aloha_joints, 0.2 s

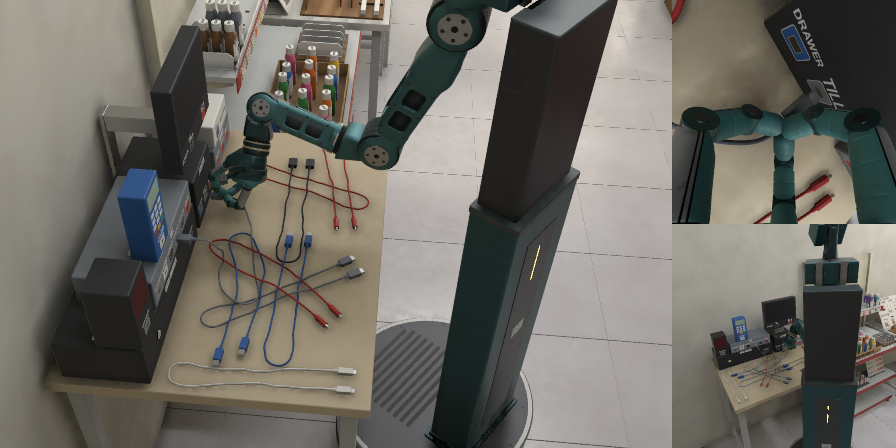R joints -25 16 90 34 -101 49, 472 265 34, 44 28 -85, 84 -46 28, 0, tips 0 -9 137, 5 3 134, -8 5 138. Torso joints 715. Base. Camera -583 1110 1220, 47 -55 -69, -75 -66 1
[-0.445, 0.277, 1.578, 0.600, -1.769, 0.863, 0.00, 0.000, -0.009, 0.137, 0.005, 0.003, 0.134, -0.008, 0.005, 0.138, 0.715, 0.000, 0.000, 0.000]

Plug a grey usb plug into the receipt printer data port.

[-0.446, 0.289, 1.560, 0.600, -1.763, 0.860, 0.01, 0.000, 0.006, 0.125, -0.009, -0.005, 0.122, 0.011, -0.006, 0.120, 0.715, 0.000, 0.000, 0.000]
